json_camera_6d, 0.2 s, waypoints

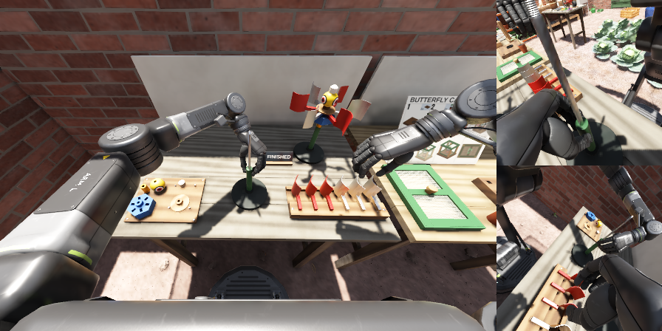R 336 20 452, 1 65 76, -100 -1 1, 34, tips 15 22 124, 21 72 125, 4 71 125, -12 72 122, -28 74 109. L 6 18 585, -16 87 47, -91 -31 26, 14, tips 19 -31 124, 21 -62 126, 4 -59 125, -13 -54 122, -28 -56 109. Base. Head 0 50. Camera 612, 0 -64 -77
{"right": {"position": [0.336, 0.020, 0.452], "rotation": [-0.014, 0.764, -0.645, -1.000, -0.007, 0.014], "gripper": 0.034, "thumb": [0.015, 0.022, 0.124], "index": [0.021, 0.072, 0.125], "middle": [0.004, 0.071, 0.125], "ring": [-0.012, 0.072, 0.122], "little": [-0.028, 0.074, 0.109]}, "left": {"position": [0.006, 0.018, 0.585], "rotation": [-0.375, 0.385, -0.843, -0.913, -0.310, 0.265], "gripper": 0.014, "thumb": [0.019, -0.031, 0.124], "index": [0.021, -0.062, 0.126], "middle": [0.004, -0.059, 0.125], "ring": [-0.013, -0.054, 0.122], "little": [-0.028, -0.056, 0.109]}, "base": [0.000, 0.000, 0.000], "head": [0.000, 0.871]}

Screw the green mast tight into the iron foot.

{"right": {"position": [0.336, 0.020, 0.452], "rotation": [-0.014, 0.765, -0.644, -1.000, -0.007, 0.014], "gripper": 0.034, "thumb": [0.015, 0.022, 0.124], "index": [0.021, 0.071, 0.126], "middle": [0.004, 0.071, 0.125], "ring": [-0.012, 0.073, 0.122], "little": [-0.027, 0.074, 0.109]}, "left": {"position": [0.005, 0.018, 0.583], "rotation": [-0.530, 0.311, -0.789, -0.813, -0.449, 0.370], "gripper": 0.000, "thumb": [0.015, -0.045, 0.120], "index": [0.020, -0.050, 0.122], "middle": [0.005, -0.058, 0.125], "ring": [-0.013, -0.054, 0.121], "little": [-0.028, -0.056, 0.109]}, "base": [0.000, 0.000, 0.000], "head": [0.000, 0.870]}
